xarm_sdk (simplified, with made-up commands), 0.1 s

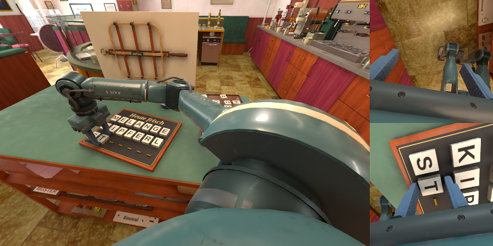R 547 -192 31, 0 0 -100, 24 -97 0, 47. L 309 349 191, 0 0 -100, 0 -100 0, 110. Base. Head -55 40. Camera 78 -70 411, 44 -63 -64, -82 -57 0
right.set_servo_cartesian([546.8, -192.3, 30.8, -179.8, 0.2, 14.0])
right.set_gripper_position(361)
left.set_servo_cartesian([309.4, 349.5, 190.7, -180.0, 0.0, 0.1])
left.set_gripper_position(850)
base.move(0.0, 0.0, 0.0)
head.move(-55.1, 40.0)

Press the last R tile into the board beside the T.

right.set_servo_cartesian([546.4, -192.6, 42.5, -179.9, 0.2, 14.0])
left.set_servo_cartesian([309.4, 349.4, 190.2, -180.0, 0.0, 0.1])
base.move(0.1, 0.0, 0.0)
